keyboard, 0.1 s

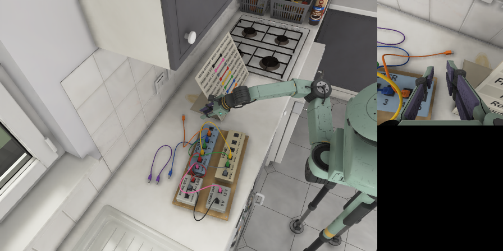R 16 1073 908, -66 72 22, 17 -15 97, 26. Base. Camera 1197, -5 79 61, 100 6 0

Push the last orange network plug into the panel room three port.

B 5 0 0.0
